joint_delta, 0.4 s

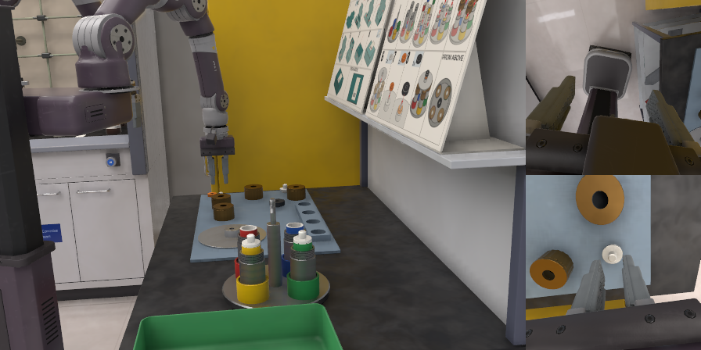R joints 18 44 43 81 0 12 -40, 406 -299 72, 0 0 -100, -39 92 0, 25. L joints -28 36 13 102 0 29 28, 413 4 231, 0 0 -100, 0 -100 0, 94. Torso joints 892. Base. Camera -1024 -873 442, 93 29 -23, 29 -96 -4

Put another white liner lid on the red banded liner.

R501539498470503493496500 L500501500499500501500500
